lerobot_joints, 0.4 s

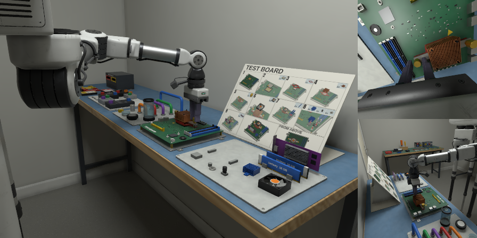R joints -64 102 98 94 79 81 -20, 759 163 62, 0 0 -100, 14 99 0, 25. Torso joints 649. Base. Camera 147 -606 353, 55 79 -29, 82 -57 1
{"j1.pos": -63.7, "j2.pos": 101.9, "j3.pos": 98.2, "j4.pos": 93.7, "j5.pos": 78.8, "j6.pos": 81.2, "j7.pos": -20.0, "grip.pos": 23, "t1.pos": 649.5, "forward.pos": 0.0, "left.pos": 0.0, "turn_left.pos": 0.0}

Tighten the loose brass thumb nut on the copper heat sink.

{"j1.pos": -63.3, "j2.pos": 104.6, "j3.pos": 100.8, "j4.pos": 93.9, "j5.pos": 76.2, "j6.pos": 78.5, "j7.pos": -70.5, "grip.pos": 23, "t1.pos": 649.4, "forward.pos": 0.0, "left.pos": 0.0, "turn_left.pos": 0.0}
